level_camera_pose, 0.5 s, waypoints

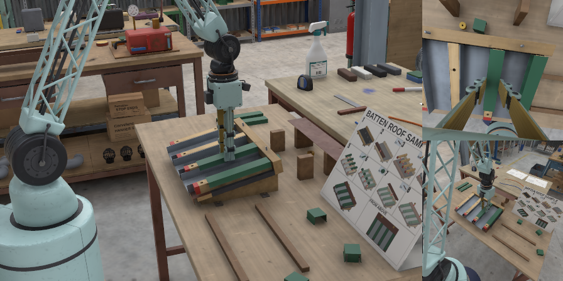R 9 707 1608, 0 100 1, 27 1 -96, 37. Base. Camera 816, -2 38 92, 100 6 0
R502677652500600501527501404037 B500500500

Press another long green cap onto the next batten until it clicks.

R502676652500600501527501404027
